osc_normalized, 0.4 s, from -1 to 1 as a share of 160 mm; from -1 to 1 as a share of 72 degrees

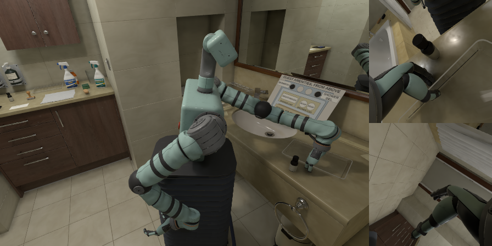R -210 -231 187, -71 62 -34, -60 -78 -18, 81, tips 13 -10 103, 18 89 104, 3 90 105. L 545 -36 361, 29 31 -91, 63 66 42, 20, tips 13 -23 104, 18 -55 105, 3 -56 105. Base. Camera 19 -747 1028, -9 86 -50, 100 6 -6

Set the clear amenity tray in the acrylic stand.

[0.000, 0.000, 0.000, 0.000, 0.000, 0.000, -1.00, 0.000, 0.000, 0.000, 0.000, 0.000, 0.000, 0.000, 0.000, 0.000, 0.000, 0.006, -0.015, 0.000, 0.000, 0.000, 0.51, 0.000, 0.000, 0.000, 0.000, 0.000, 0.000, 0.000, 0.000, 0.000, 0.000, 0.000, 0.000]
